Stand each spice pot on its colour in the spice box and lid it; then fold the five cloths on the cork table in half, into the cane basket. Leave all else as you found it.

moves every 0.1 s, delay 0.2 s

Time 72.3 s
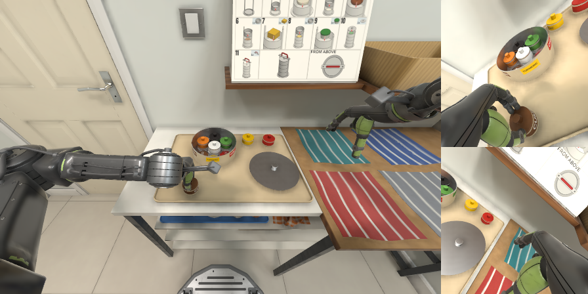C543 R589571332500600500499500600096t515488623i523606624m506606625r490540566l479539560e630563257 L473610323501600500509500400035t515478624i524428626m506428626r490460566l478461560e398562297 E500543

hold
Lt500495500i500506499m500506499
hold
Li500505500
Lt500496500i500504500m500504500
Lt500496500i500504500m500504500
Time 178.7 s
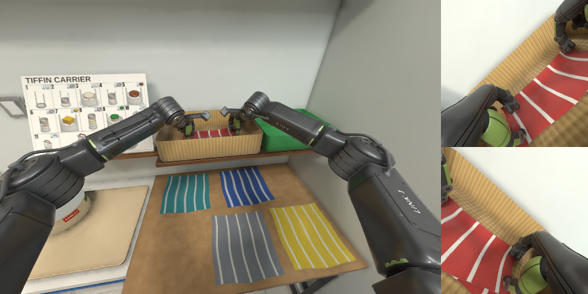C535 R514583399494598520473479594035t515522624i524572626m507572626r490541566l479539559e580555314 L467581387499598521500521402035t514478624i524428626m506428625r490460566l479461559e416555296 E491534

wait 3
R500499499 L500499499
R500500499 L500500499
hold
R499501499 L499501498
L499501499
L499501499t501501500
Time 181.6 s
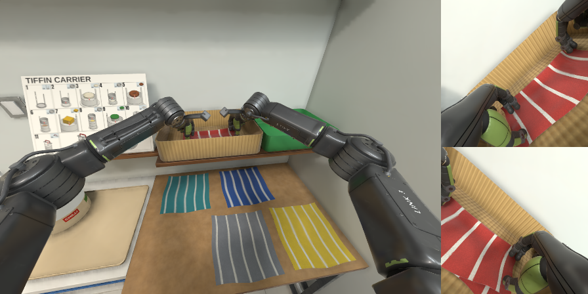C535 R514583398494598520473479594035t515522624i524572626m507572626r490541566l479539559e580555314 L467581387499598521500521402036t516479625i524428626m506428625r490460566l479461559e416555296 E491534

R498500494 L497500498t499502500
R498500494 L497500498t498502500
R497500494t500497500 L496500499
R497500494 L496500499t498501500
R497500494 L496500499
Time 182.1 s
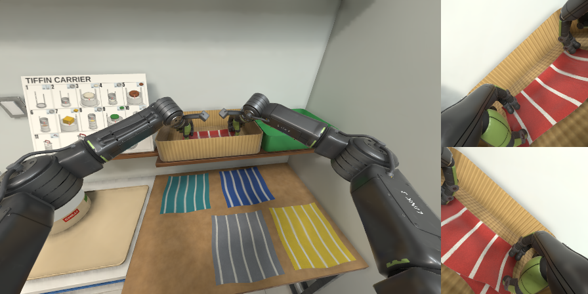C535 R513583396494598520473479594035t515522624i524572626m507572626r490541566l479539559e581555314 L466581387499598521500521402037t516480625i524428626m506428625r490460566l479461559e415555296 E491534

R498500494 L497500499
R498500494 L497499499t498500500
R498500495 L497499498
R498500495 L497500498
R498500495 L498500499
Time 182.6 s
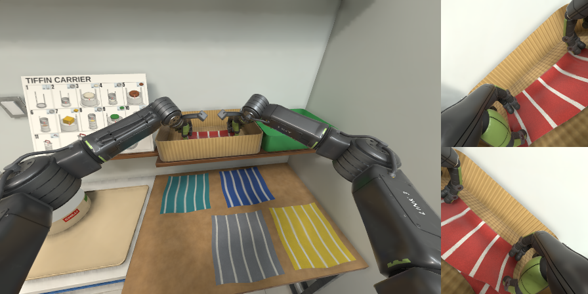C535 R512583393494598520473479594036t515521624i524572626m507572626r490541566l479539559e582555314 L464581387499598521500521402036t514480624i524428626m506428625r490460566l479461559e414555296 E491534

R498500496t500497501 L498499499
R498500497
R499500497
Rt501497501 Lt500499500
hold
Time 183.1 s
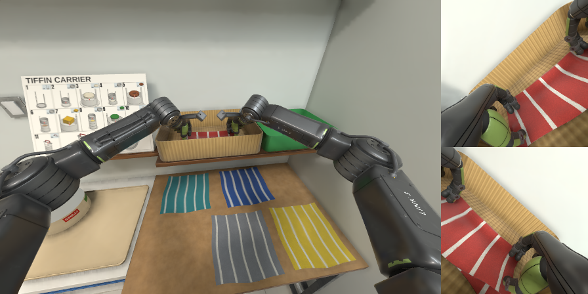C535 R512583392494598520473479594035t514522624i524572626m507572626r490541566l479539559e582555313 L464581387499598521500521402036t514479624i524428626m506428625r490460566l479461559e413555296 E491534

hold
R499497499 Lt501500500
R499494499t501491500i500506500m500505500
R499492499500500500500t501488500i500508500m500507500
R500492499t500495500i500505500m500504500
R500494499t499489500i500513500m500513500
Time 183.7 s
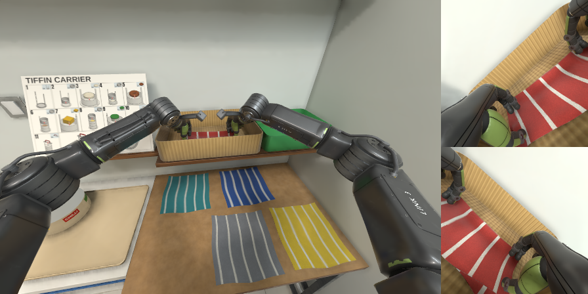C535 R512582392494598519473480594047t516514625i524576626m507576626r490541566l479539559e582554313 L464581387499598521500521402036t515479624i524428626m506428625r490460566l479461559e413555295 E491534

R501497500499500499500t499483500i499519500m500520500
R501498501
R501499502499500500500t500491499i500510499
R501499502499500500500
R500498501499500499500
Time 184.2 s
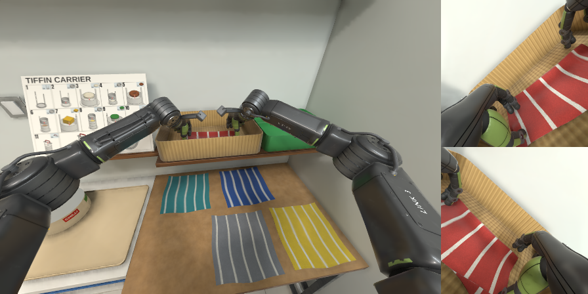C535 R513580393495598518473481594086t515496625i523597626m507597626r490541566l479539559e581553314 L464581387499598521500521402036t515479624i524428626m506428625r490460566l479461559e413555295 E491534

R500498501499500499500
R501499501498500499500
R501499501 Lt501500500
R501498501499500500500
R501499501499500500500
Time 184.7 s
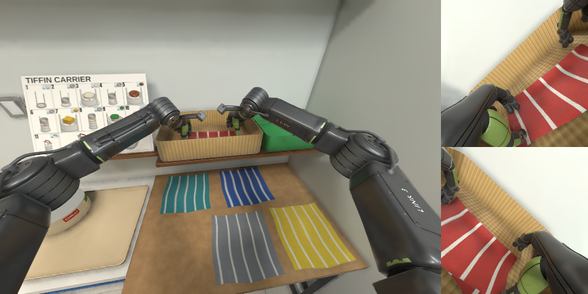C535 R513580394496599515473484595088t515495624i524599625m507598626r490541566l479539559e579553314 L464581387499598521500521402036t515479624i524428626m506428625r490460566l479461559e413555295 E491534

R501499501
R501499501499500499500
hold
hold
R500499499
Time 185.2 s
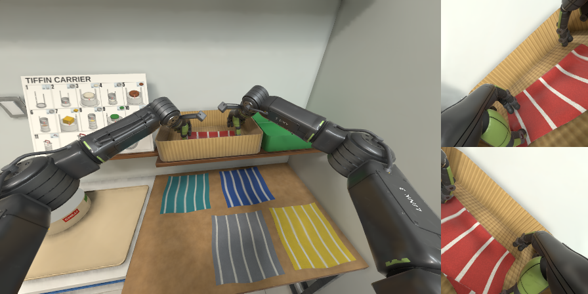C535 R514580395497599513473486595088t515495624i524599625m507598626r490541566l479539559e578552315 L464581387499598521500521402035t515479624i524428626m506428625r490460566l479461559e413555295 E491534

R500502499
R500504499
R500503498
hold
hold
hold
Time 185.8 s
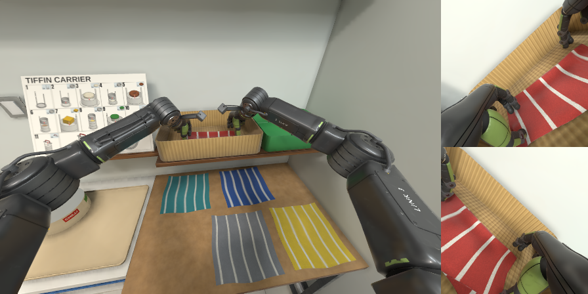C535 R514582395497599513473486595088t515495624i524599625m507598626r490541566l479539559e578553315 L464581387499598521500521402035t515479624i524428626m506428625r490460566l479461559e413555295 E491534

R500500499
R499501500
R498502500
R498501499
R500501498
R500500498
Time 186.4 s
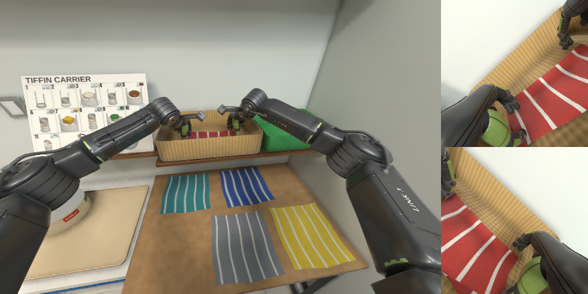C535 R513583396497599513473486595088t515495624i524599625m507598626r490541566l479539559e578553315 L464581387499598521500521402035t515479624i524428626m506428625r490460566l479461559e413555295 E491534

R500500499
Lt499500500
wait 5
Lt500501501
hold
hold
R499500498 Lt500501500
R499500496
R500500494
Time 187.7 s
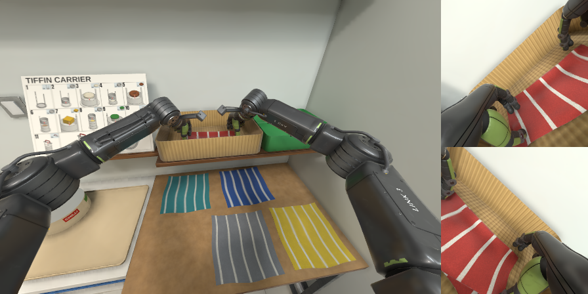C535 R513583396497599513473487595088t515495624i524599625m507598626r490541566l479539559e578553315 L464581387499598521500521402035t515478625i524428626m506428625r490460566l479461559e413555295 E491534

R500501494t501499500
R499501494
R499500494 Lt501501499
R499501494
R500501495
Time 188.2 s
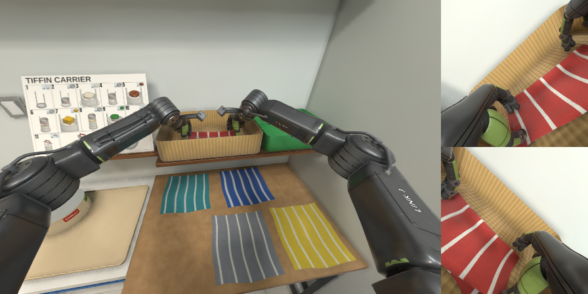C535 R513583394497599513473487595087t514496624i524599625m507598626r490541566l479539559e579553314 L464581387499598521500521402035t515479625i524428626m506428625r490460566l479461559e413555296 E491534

R500500494t502499500
R500500494
R499500494t502498500
R499501494 Lt500500501
R499501494
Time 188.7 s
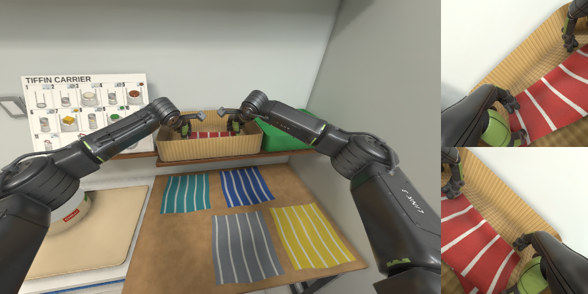C535 R513583391497599513473487595088t515496624i524599625m507598626r490541566l479539559e581554314 L464581387499598521500521402036t515479624i524428626m506428625r490460566l479461559e413555295 E491534

R499501494
R499500494
R500501495
R500501496 Lt499501500
hold
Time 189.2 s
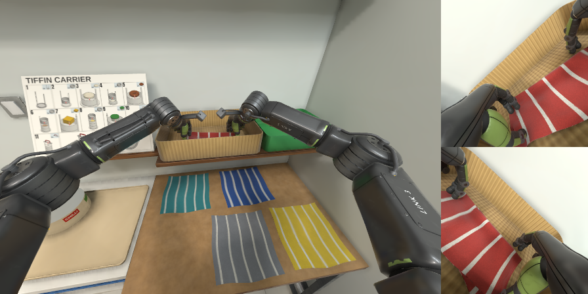C535 R513583389497599513473487595088t516495625i524599625m507598626r490541566l479539559e582554313 L464581387499598521500521402035t515479625i524428626m506428625r490460566l479461559e413555295 E491534

Rt500499500
hold
Rt500500499
R499500498
R498500497
R497500497
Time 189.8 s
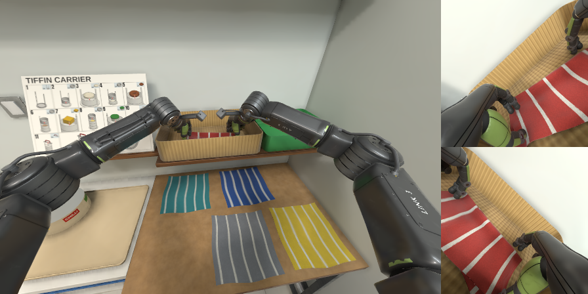C535 R513583388497599513473487595088t515495624i524599625m507598626r490541566l479539559e582554313 L464581387499598521500521402036t515479625i524428626m506428625r490460566l479461559e414555296 E491534

R496499498
R496499498
R496499497
R496499497t501500501
R496500497
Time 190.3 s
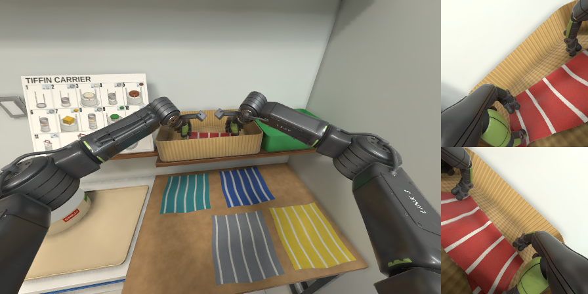C535 R511583388497599513473487595088t515495624i524599625m507598626r490541566l479539559e581553314 L464581387499598521500521402036t515479625i524428626m506428625r490460566l479461559e413555295 E491534

R496500498
Lt500500499
hold
Rt502501500
hold
Rt502502500 Lt500500501
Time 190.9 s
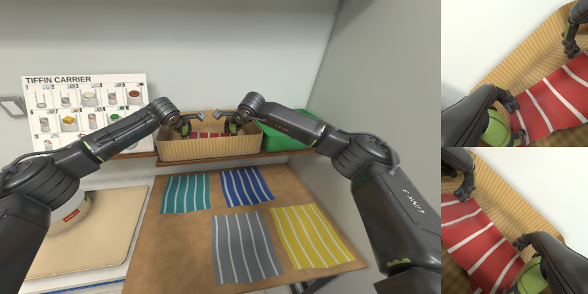C535 R510583387497599513473487595089t514494624i524599625m507598626r490541566l479539559e581553314 L464581387499598521500521402036t515479624i524428626m506428625r490460566l479461559e413555296 E491534

hold
R500496498i500499500 L499495499m500499501
R500490498t501502501 L499489499m500499500
R500484499t500504501i500497501m500499500 L500484498t500501500i500499500m500499500
R499480499t500508501i500496501m500497500r500500499l500500499 L500481498
R500479498t499502500i500497500m500499499r500499500l500501500 L500479497i500499500m500499500
R500478497t500511501i499493501m500494500r500500498l500500499 L500478496
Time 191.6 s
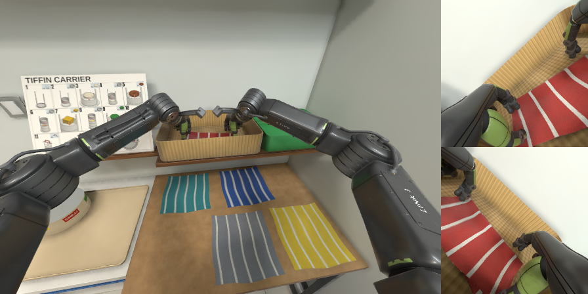C535 R510579387497599513473486595084t516498625i524597626m507597626r490541566l479539559e580551314 L464577387499598521500521402037t515479625i524428626m506427625r490460566l479461559e414552295 E491534

R501477496t499501499i500497500r500500501l500500501 L501478493t500501500i500499500m500499500
R502476495501500501500i500497499m500495500 L501479489
R503477493502500501500t500504499i500493499m500495500 L501479487i500499500m500499500
R504477492503500501500t500503500i500497500m500495500 L502480486500500499500
R504478493503500501500t500503500i500499500 L502481486t500501500i500499500m500499500e497490497
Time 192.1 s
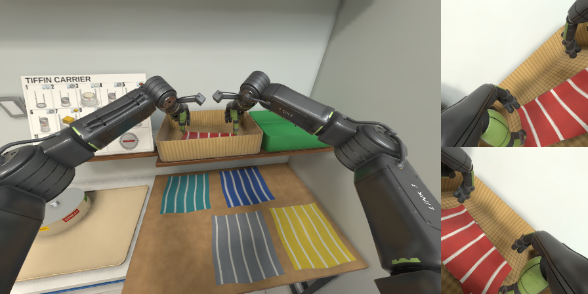C535 R511567386496599514473485595072t515504625i524590625m507591625r490540566l478539560e580545313 L464566383499598521500521402039t515480625i524426626m506426625r490460566l479461559e414547295 E491534

R503481493503500501500t500508500i500495500m500495499r500500499l500500499 L502483488e498489497
R503482494t500503500i500496500m500495500r500499500 L501485489i500499500
R503484494502500501500t500501500r500499500 L501486490
R502488495t501511499i500494500m500493500r500500499l501500499 L500489492
R500494497t500503500i500495500m500496500r500501500l501500501 L500494495
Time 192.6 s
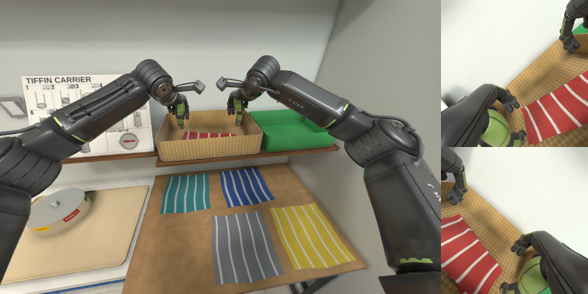C535 R513557383494598519473480594056t515511625i523583625m506583625r490540566l478539559e583542311 L465557377500598521500521402041t514481625i524425626m506425625r490460566l479461559e412542293 E491534

Rt500504500i500495500m500495500
R499499499t500504500i500497500m500497500l500500501 L500499499
Rt501517497i500492499m500492498r500500498l500500498
Rt500504499i500497499m500497499r500500499l500500499
R500499497t499496500i500501500m500501500r500500501l500500501 L500499497
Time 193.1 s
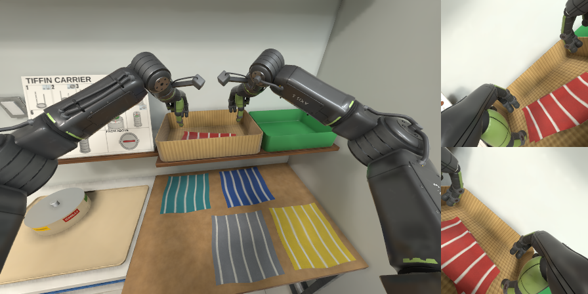C535 R513555383494598520473479594043t515519624i523576626m506576625r490540566l479539560e583541311 L465555376500598521500521402041t514481625i524425626m506425625r490460566l479461559e412542293 E491534

R502499490r500500501l500500501 L502499490
R504499482 L504499482t501501500m500499500
R505498478 L505499478
R506498477499500499500 L506498478499500500500i500499500
R506499477 L506499477t500501500
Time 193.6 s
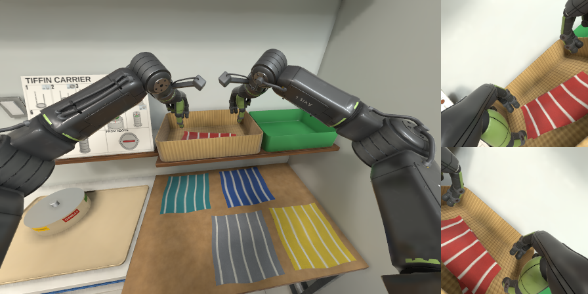C535 R515555378494598520473479594042t515518624i523576625m506575625r490540566l479539560e588542309 L467555371500598521500521402042t515481625i524425626m506425625r490460566l479461559e410542292 E491534

R505500476499500500500m500501500 L507499476
R506499474 L507499474
R507498472499500500500t500499500i500501500 L507499472499500500500t500501500m500499500
R507498470 L508498470e497495497
R507499469 L509498469499500500500i500499500e497494497
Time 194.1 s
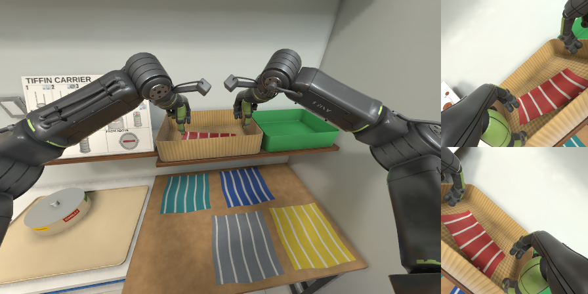C535 R518555365494598519473480594043t515518624i523576625m507576625r490540566l479539559e595542305 L471555359500598520500520402043t515482625i524424626m506424625r490460566l479461559e407542290 E491534

R508499468499500499500 L509499469499500500500e499495498
R507499469m500501500 L509499469t500501500
R507500470498500500500 L508500470499500500500
R508502471 L508502471498500500500
R507507475498500499500 L508507475
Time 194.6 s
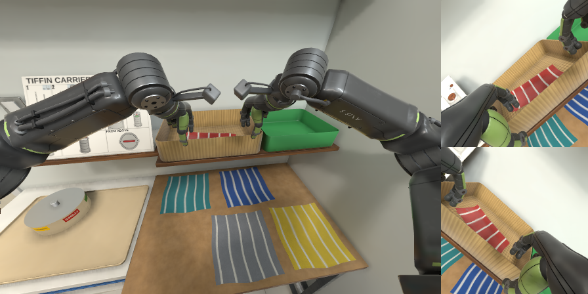C535 R523555349495598518473481595044t514517624i524577625m507577625r490540566l479539559e602541300 L476555342500598519500519402045t515483625i524423626m507423625r490460566l479461559e406539289 E491534

R507511480498500499500 L508511480498500500500
R507516486497500499500 L508516486497500500500
R507519489497500499500 L508519489497500500500
R506519491497500499500 L507519490497500500500
R506518491 L506518491497500500500
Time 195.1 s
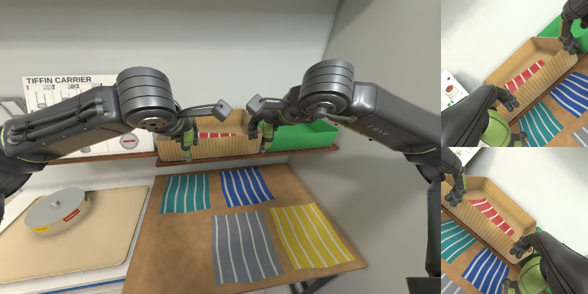C535 R527561338496599514473485595045t514517624i524577625m507577625r490540566l479539559e608545296 L481561332500599515500515401045t515484625i524423626m507423625r490460566l479461559e407541291 E491534

R505517491498499500500 L506517491498501500500
R505515492498500499500 L505515492498500500500
R503509495498500499500 L503509495
hold
R498499499500500500500
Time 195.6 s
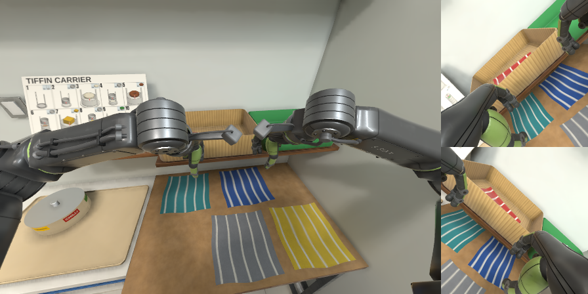C535 R531571334497599510473489596045t514517624i524577625m507577625r490540566l479539559e612549293 L484571328500599511500511401045t515484625i524423626m507423625r490460566l479461559e409545293 E491534

R498499498
L499499498
L499499498 B500501500
Le498498499 B500509500
B500523500
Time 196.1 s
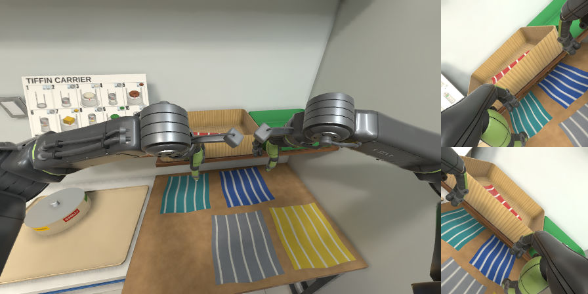C535 R531571334497599510473490596045t514517624i524577625m507577625r490540566l479539559e612549293 L484571327500599510500510401045t515484625i524423626m507423625r490460566l479461559e409545293 E491534

B500535500
B500537501
B500528501
B500513500
Rt500499500
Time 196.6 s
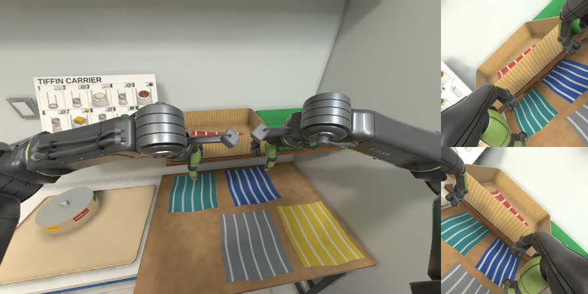C535 R530571334498599510473490596045t515517624i524577625m507577625r490540566l479539559e611548294 L483571327501599511500511401045t515484625i524423626m507423625r490460566l479461559e408545292 E491534

hold
hold
hold
L489499498500500499500
hold
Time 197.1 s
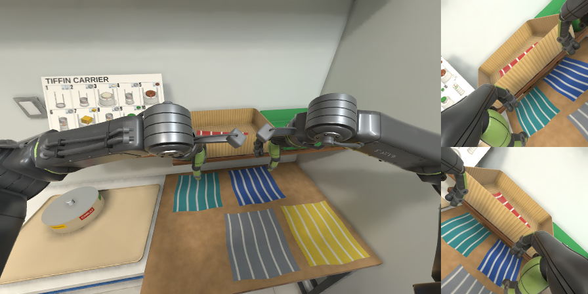C535 R531572334496599510473490596045t514517624i524577625m507577625r490540566l479539559e609549293 L484571327499599510500510401045t515484625i524423626m507423625r490460566l479461559e407544292 E491534

hold
hold
L504499499
hold
R498502499e499504501 L498503499e499504500
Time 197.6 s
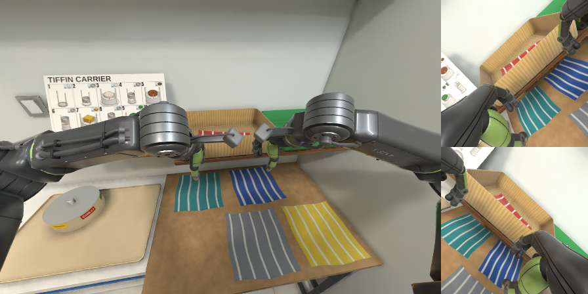C535 R531571334497599510473490596045t514516624i524577625m507577625r490540566l479539559e612549293 L484571327500599510500510401045t515484625i524423626m507423625r490460566l479461559e409545293 E491534

R497509499e499510501 L497509499e499511500
R498516498e500517500 L498516498e500517500
R500521498e500522500 L499521498e500522500
R500524499e501523500 L500524498e500524500
R500523499e500522500 L500523499e500523500
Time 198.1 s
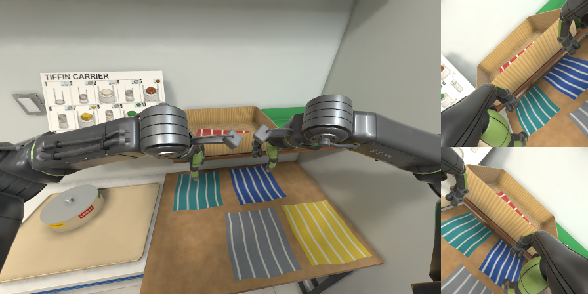C535 R531572334497599510473490596045t514516624i524577625m507577625r490540566l479539559e612550293 L484572327500599510500510401045t515484625i524423626m507423625r490460566l479461559e409546293 E491534

R499520499e500521500 L499521499e500522500
R499520499e499522501 L499520499e500522500
R499519499e499522501 L499519499e500521500
R499520498e499521501 L499520499e500521500
R499518498e500519500 L499519498e500520500
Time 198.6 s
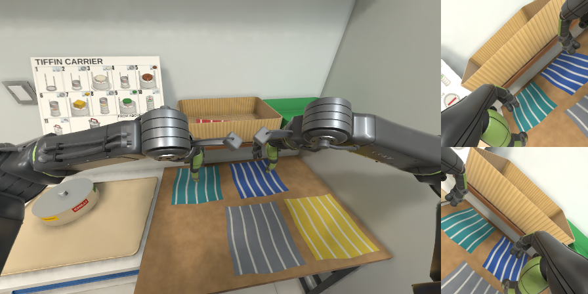C535 R531573334497599510473490596045t514516624i524577625m507577625r490540566l479539559e612551293 L484573328500599510500510401045t515484625i524423626m507423625r490460566l479461559e409547293 E491534

R499517499e499519500 L499518498e500520500
R499519499e499521501 L499519499e500521500
R499518499e499520501 L499518499e500520500
R499513499e499517501 L499513499e501517500
R499506499e499510501 L499506499e501510500
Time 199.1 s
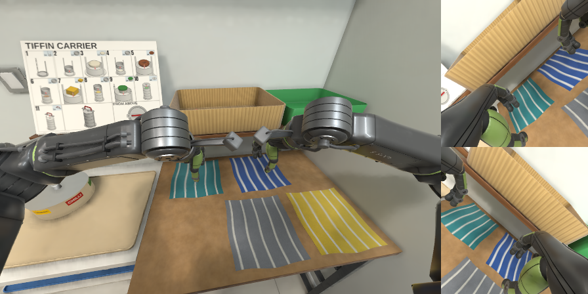C534 R531573334497599510473490596045t514516624i524577625m507577625r490540566l479539559e612551293 L484573328500599510500510401045t515484625i524423626m507423625r490460566l479461559e409547293 E491534

hold
hold
hold
hold
R502507498 L502507498
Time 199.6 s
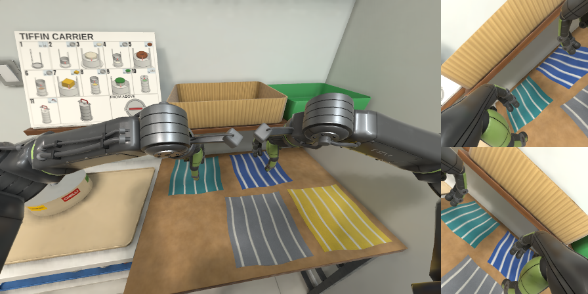C534 R531572334497599510473490596045t514516624i524577625m507577625r490540566l479539559e612549293 L484572328500599510500510401045t515484625i524423626m507423625r490460566l479461559e409545293 E491534

R505514497 L505514497499500500500
R506517497499500499500 L506517497
R506518497 L506517497499500500500
R506518497499500500500 L506518496
R507519496499500500500 L506519496499500500500
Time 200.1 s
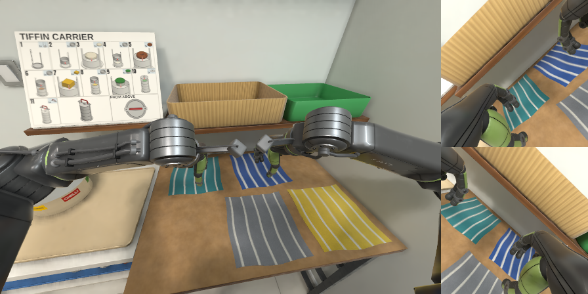C535 R533579333498600509473491596046t514516624i524577625m507577625r490540566l479539559e614552291 L487579327500600509500509400045t515484625i524423626m507423625r490460566l479461559e411549295 E491534

R507520496499500499500 L507521496
R507522497499500499500 L508522496499500500500
R508523497499500500500 L508523496
R508524496499500500500 L508523496498500500500e506512504
R509525496499500499500 L508524496e507510504
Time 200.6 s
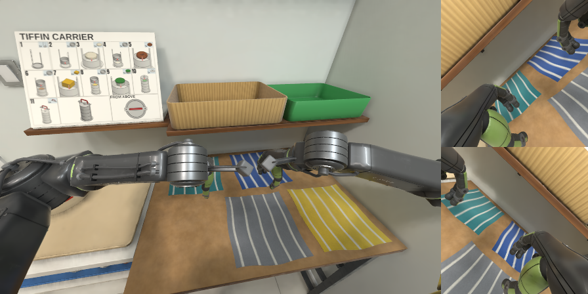C535 R538591332498600507473493596046t514516624i524577625m507577625r490540566l479539559e619557285 L491591325500600507500507400045t515484625i524423626m507423625r490460566l479461559e415556297 E491534

R509526496498500499500 L509526496499500499500
R510526495 L510526496499500499500
R512524495499500499500 L511523496499500500500
R515522494 L515522495499500500500
R519519493 L518520494499500500500
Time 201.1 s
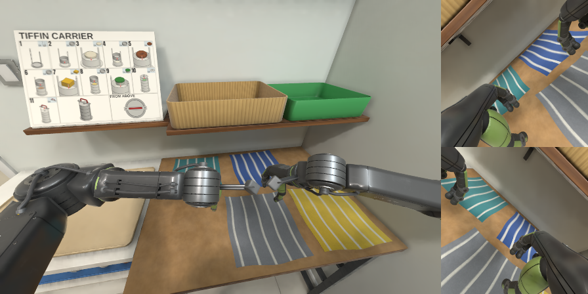C534 R544605330499600504472496596046t514516624i524577625m507577625r490540566l479539559e623561278 L497605324500600504500504400045t515484625i524423626m507423625r490460566l479461559e419562299 E491534

R520517492499501500500 L520516494
R520515492 L520514494
R519514492 L519514495499500500500e520505504
R518514493 L517514495e518505503
R515514494 L515514496
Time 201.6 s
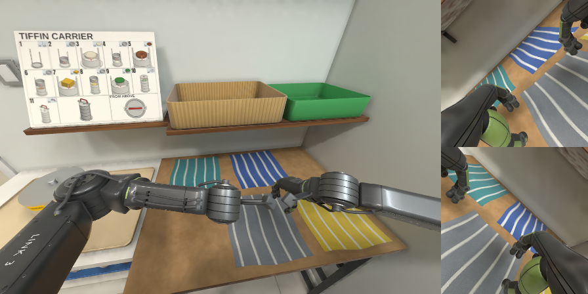C534 R554615326499600502473498596046t514516624i524577625m507577625r490540566l479539559e629561265 L508614321500600502500502400045t515484625i524423626m507423625r490460566l479461559e430568301 E491534

R511515495 L511515497
R506516497499500499500 L506516497
R502517498 L503517498
R500518499 L500517499
R500516500 L499516499
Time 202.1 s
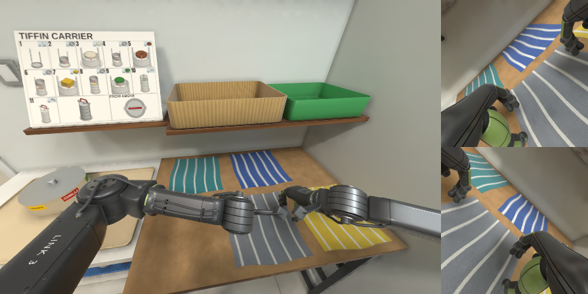C534 R560624324500600501473499596046t514516624i524577625m507577625r490540566l479539559e630560260 L513623320500600502500502400045t515484625i524423626m507423625r490460566l479461559e436573301 E491534

R499509499 L499510499
hold
hold
hold
hold
hold
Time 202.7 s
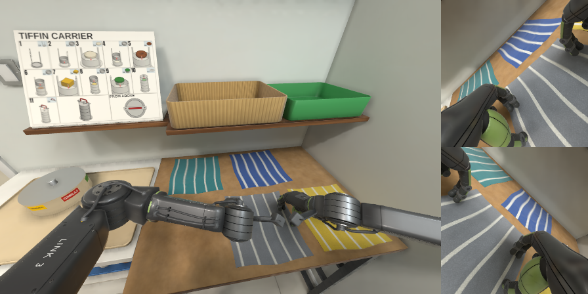C534 R560629325500600501473499596046t514516624i524577625m507577625r490540566l479539559e630561261 L513628320500600502500502400045t515484625i524423626m507423625r490460566l479461559e436576300 E491534

R499499500 L499499500
hold
R499499500 L498499500
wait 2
R499501500 L500501499
R499503500 L500503499
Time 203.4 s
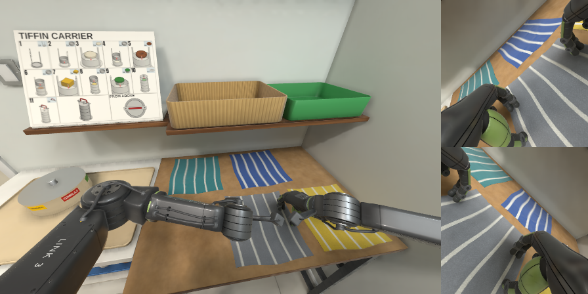C534 R560629325500600501473499596046t514516624i524577625m507577625r490540566l479539559e630561261 L513628320500600502500502400045t515484625i524423626m507423625r490460566l479461559e436576300 E491534

R499504500 L500504499
R499505500 L499505500
R499505499 L499505500
R499504499 L499504500
hold
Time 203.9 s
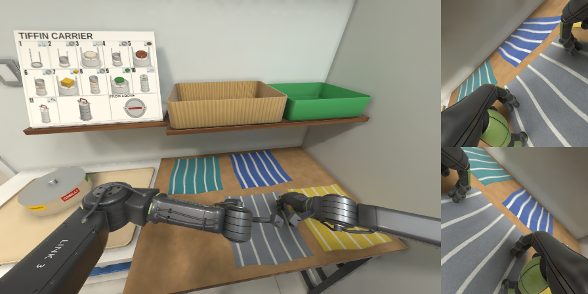C534 R559632325500600501473499596046t514516624i524577625m507577625r490540566l479539559e629562262 L513631321500600502500502400045t515484625i524423626m507423625r490460566l479461559e436577300 E491534

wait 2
R499500499 L499500499
R499501499 L499502499
R500502499 L499503499
R500502499 L500503499
R500503499
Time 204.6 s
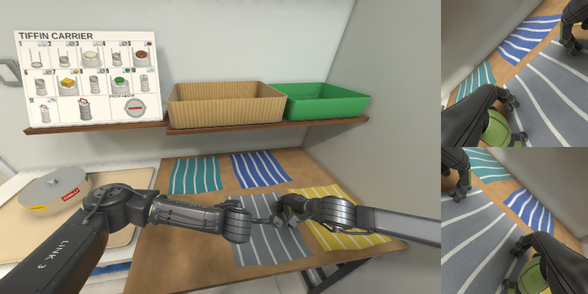C534 R559633325500600501473499596046t514516624i524577625m507577625r490540566l479539559e629563263 L513632321500600502500502400045t515484624i524423626m507423625r490460566l479461559e436578300 E491534

L499503499
Rt501500501
R500502500t501499501
Lm500499500
R500502500501500500500 Lt501500500
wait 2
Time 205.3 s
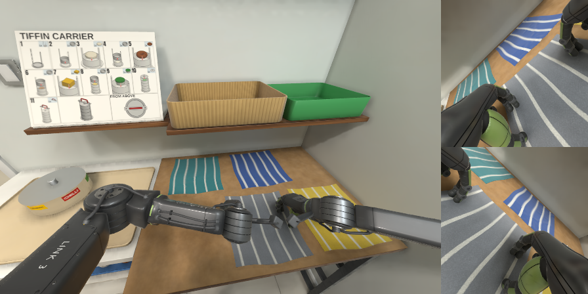C534 R560633326500600501473499596045t515517624i524577625m507577625r490540566l479539559e629563263 L513632321500600502500502400045t514483624i524423626m506423625r490460566l479461559e436578300 E491534

Rt500505500i500495500m500496500 Lt501495500i500505500m500505500
hold
Ri500495500m500496500 Li500506500
Rt500505500i500495500m500496500 Li500506500m500505500
Rt500505500i500495500m500496501 Lt501495500i500506500m500505500
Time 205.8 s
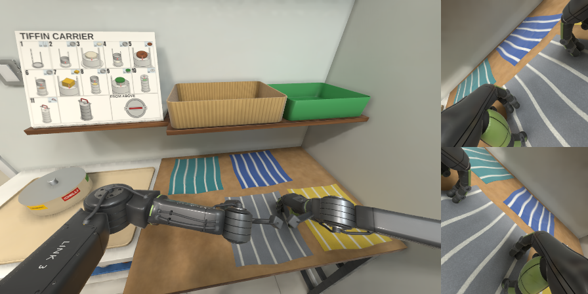C534 R560633326500600502473498596040t515518625i523572625m507573625r490540566l479539559e629563263 L513632321500600502500502400041t514483624i524426626m506427625r490460566l479461559e436578300 E491534

Rt500506500i500495500m500496501 Lt501500500i500507499m500505500
Rt501506500i500495500m500495500 Li500508499m500505500
R500502501t501502500i500495500m500494500 Li500507499m500505500
Ri500495500m500494500 Li500505500m500505500
R499501501i500495500m500495500 Li500504500m500505500
